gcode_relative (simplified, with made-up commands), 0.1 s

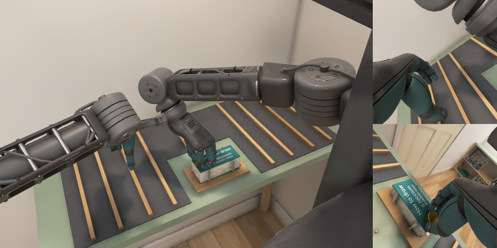R 508 22 892, 0 0 -100, -84 -54 0, 20, tips 15 28 124, 24 63 125, 7 64 126, -10 40 63. L 536 198 947, 2 0 -100, -99 -12 -2, 61, tips 15 -9 124, 24 -85 125, 6 -85 125, -10 -40 66. Base. Camera -22 193 1469, 75 -20 -63, -31 -95 -6

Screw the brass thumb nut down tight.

T1 G91 G1 X0.0 Y0.5 Z0.1 A-0.1 B0.0 C-9.0 S5.4
T1 M100 (middle) -0.8 -0.6 -1.0
T2 G91 G1 X0.0 Y0.0 Z0.0 A0.0 B0.0 C0.0 S60.9
